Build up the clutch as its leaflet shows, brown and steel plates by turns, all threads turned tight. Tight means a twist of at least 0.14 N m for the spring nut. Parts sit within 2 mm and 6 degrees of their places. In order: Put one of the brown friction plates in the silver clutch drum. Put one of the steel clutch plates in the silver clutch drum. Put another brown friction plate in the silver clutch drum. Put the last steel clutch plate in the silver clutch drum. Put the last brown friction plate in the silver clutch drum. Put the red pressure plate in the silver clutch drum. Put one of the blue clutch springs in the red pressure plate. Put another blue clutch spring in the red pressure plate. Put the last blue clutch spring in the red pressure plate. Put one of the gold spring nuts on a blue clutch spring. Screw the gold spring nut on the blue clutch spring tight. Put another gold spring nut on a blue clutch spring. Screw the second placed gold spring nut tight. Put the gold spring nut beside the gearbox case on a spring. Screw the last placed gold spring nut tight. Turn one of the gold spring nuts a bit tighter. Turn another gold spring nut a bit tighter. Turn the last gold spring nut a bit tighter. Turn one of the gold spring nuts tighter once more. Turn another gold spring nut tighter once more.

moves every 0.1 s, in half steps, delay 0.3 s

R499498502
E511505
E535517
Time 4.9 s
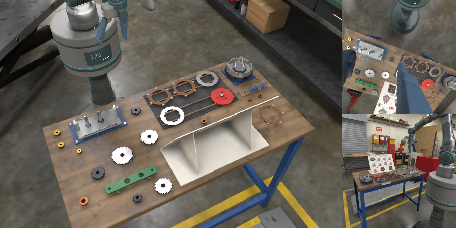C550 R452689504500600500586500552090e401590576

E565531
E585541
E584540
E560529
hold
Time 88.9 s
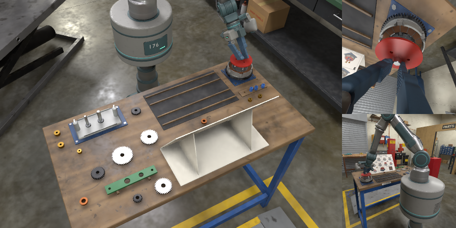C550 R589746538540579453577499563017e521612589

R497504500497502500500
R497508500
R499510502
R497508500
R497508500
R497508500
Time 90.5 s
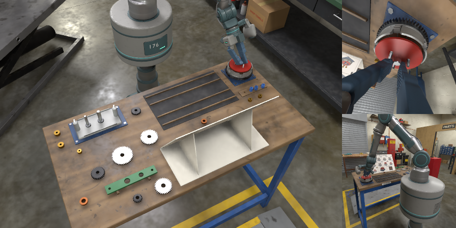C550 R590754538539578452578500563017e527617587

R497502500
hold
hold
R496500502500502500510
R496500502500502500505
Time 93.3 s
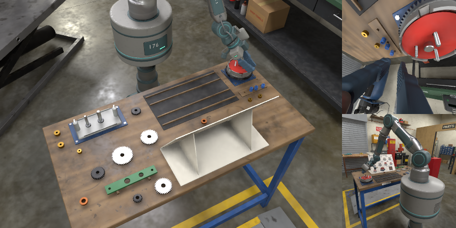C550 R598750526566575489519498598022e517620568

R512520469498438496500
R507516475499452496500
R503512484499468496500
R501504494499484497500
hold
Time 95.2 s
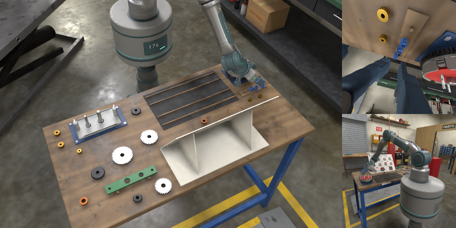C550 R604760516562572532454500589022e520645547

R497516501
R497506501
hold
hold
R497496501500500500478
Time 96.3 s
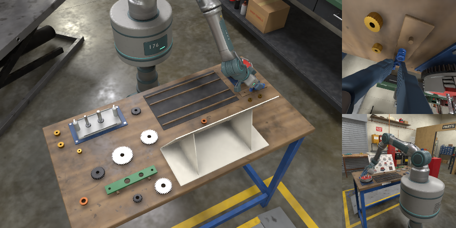C550 R605768517562572532454500589015e522652545

hold
R496468503
R495438506500502500500
R483416520500506500500
R467412542500512500500
R450420560500520500500
R440436573500526500500
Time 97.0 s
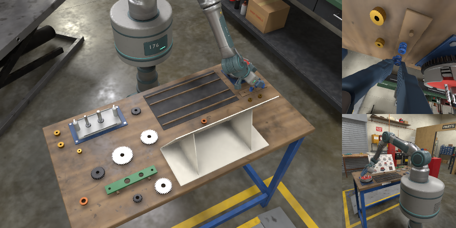C550 R605762517562572532454500589014e521647547

R434466581501528498500
R435490583503526499500
R447506568502520501500
R463508545501514502500
R479506522502508500500
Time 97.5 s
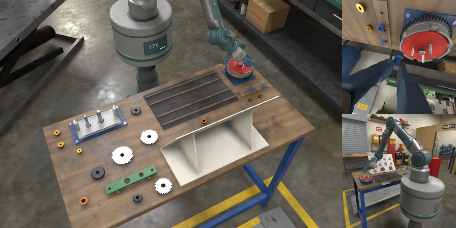C550 R592744533568571518474501596014e511620562

hold
hold
hold
hold
R498508502
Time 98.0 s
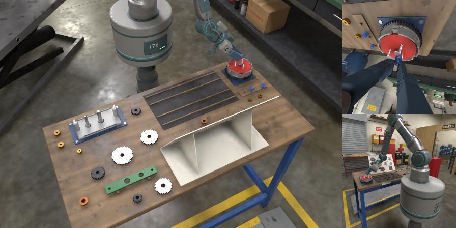C550 R583746544570571510486500599014e509614567

R498522502
R498530500500500498500
R498530500
R498524502
R498516502
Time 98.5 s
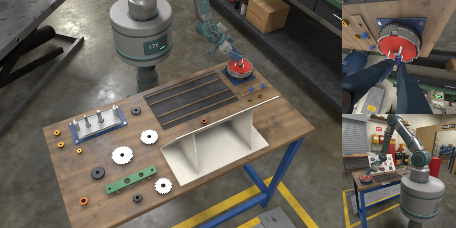C550 R583748544569571510485500599014e510616566

R498506502
hold
R498498502
hold
hold
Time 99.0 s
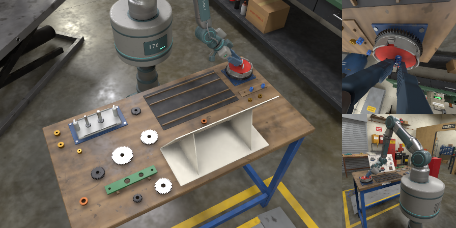C550 R584755543570571510485500599014e513621562

hold
R498498500500500500510
R498498500500500500506
hold
hold
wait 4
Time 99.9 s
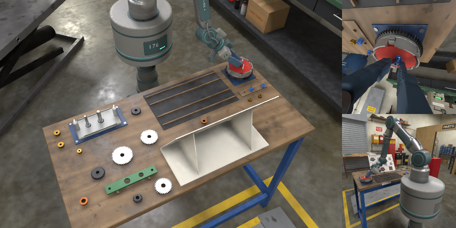C550 R584755543570571510485500599020e513621562

R497474504
R498452502500500500503
R498444498
R502452488500498500500
R512470471500494500500
R521488453500492500500
R530510430500490500500
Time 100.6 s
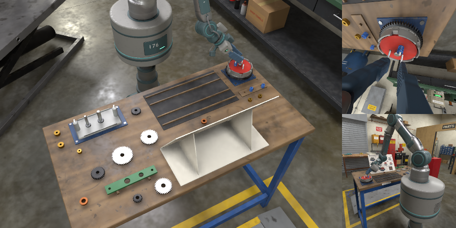C550 R584746543570571510485500599023e509615566

R538528413500486502500
R541548410498486502500
R536556418498488500500
R527548439498492499500
R516532459498496499500
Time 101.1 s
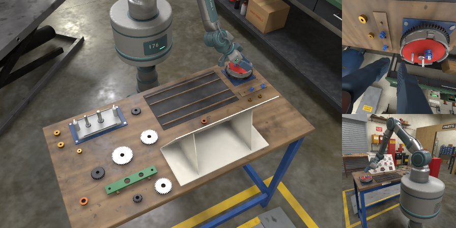C550 R592748525567572518475500597023e511622559

R507514483
R501502496
hold
R497498501500500500500
hold
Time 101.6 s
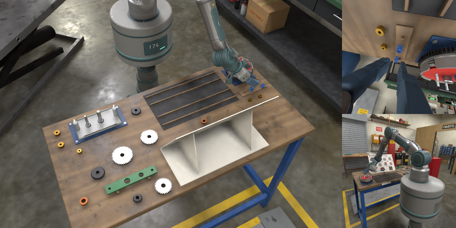C550 R598758513566572521469500595023e515639548

hold
hold
R504512506500488500500
R508530509500476500500
R506538506500480500500
R503534503500490500500
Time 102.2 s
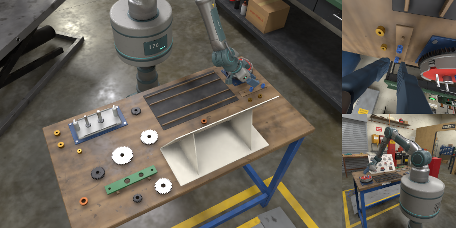C550 R598758513566572521470500595023e516639548

R499524502499496497500
R497516501
R497508501500500500500
hold
hold
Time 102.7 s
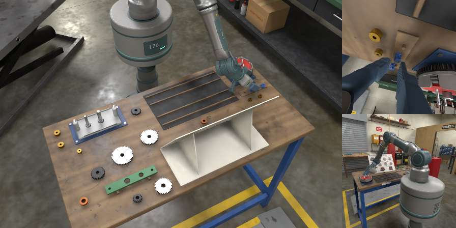C550 R599767514563572530457500590023e519649544

hold
R497496501500500500477
hold
hold
hold
hold
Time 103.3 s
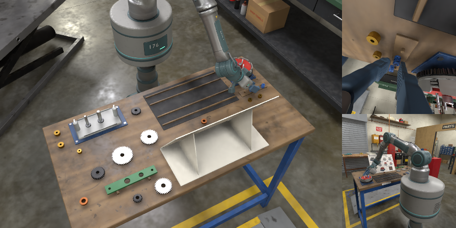C550 R599768514562572530456500590023e519650544

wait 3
R499468502
R497436507500502500500
R493416528500506500500
R489414552500512500500
R485422577500518500500
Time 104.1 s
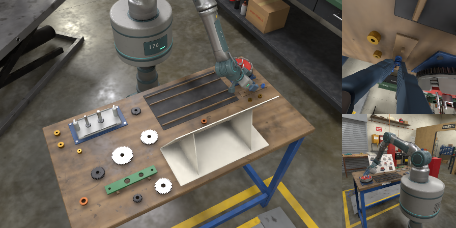C550 R599766514563572530457500590015e518648544

R483438593500522500500
R482466604501524498500
R481490605503524499500
R483504585502520501500
R488506557500512500500
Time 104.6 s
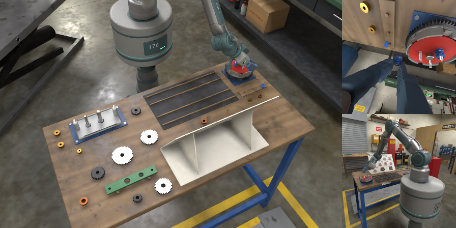C550 R596746529566572520470501595015e513624559

R493504527500506500500
R495500507
hold
hold
hold
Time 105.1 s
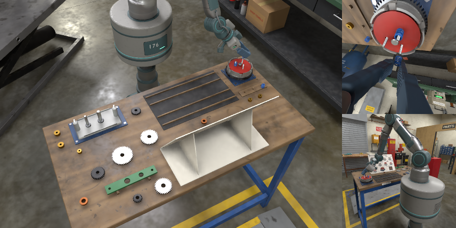C550 R593746548569572510486501599015e514615571

R498510502
R498522500
R498528500
R498528500
R496524501498500500500
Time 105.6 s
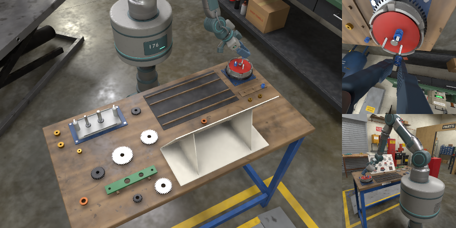C550 R593747548569572510485500599015e515616570

R496516501
R496508501
hold
hold
hold
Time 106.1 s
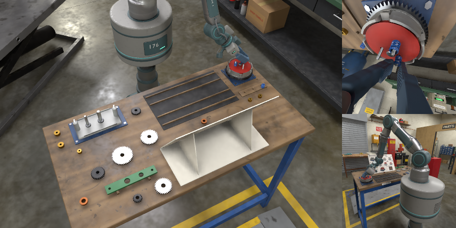C550 R593755548569572509485501599015e518621567

R498498500500500500510
R498498500500500500506
hold
hold
hold
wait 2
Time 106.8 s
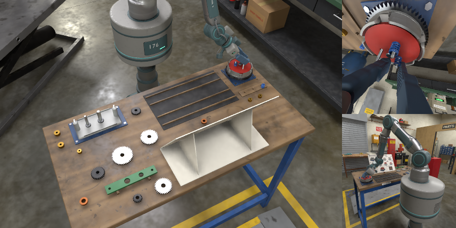C550 R593755548569572510485501599021e518622567

hold
R495472503
R495448503500500500503
R498444498500498500500
R506458491500492500500
R514478478500486498500
R523498466500478498500
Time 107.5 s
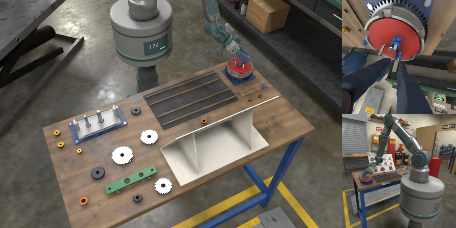C550 R593750548569572509485501599021e516618570

R537520445500464500500
R549536426500450500500
R549544418502448501500
R544542421500450500500
R537532434499456497500
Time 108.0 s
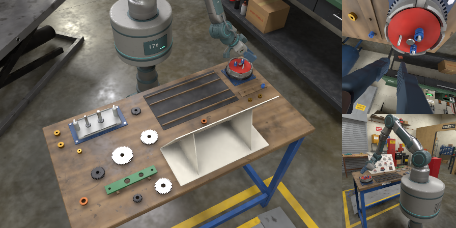C550 R599746541566572522467501595024e516622564

R529524447500466497500
R517514467498480499500
hold
hold
R499496501
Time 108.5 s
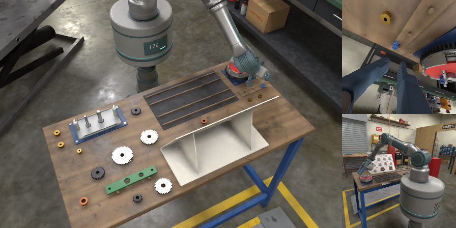C550 R610757521550571549430499571024e525655546

hold
hold
hold
R499498501
R503512506
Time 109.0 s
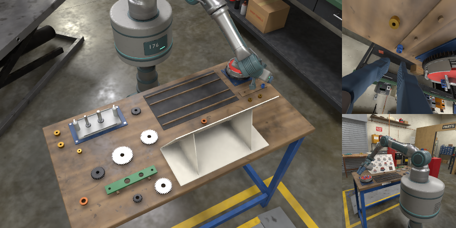C550 R611758519548572550428500569024e526659545

R507530510
R507538507
R503534503
R499524501
R496516501
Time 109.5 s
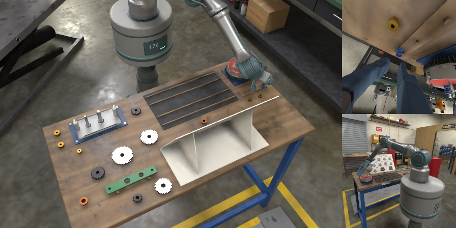C550 R613763520549572550428500569024e527661545

hold
hold
R497504500500500500477
hold
hold
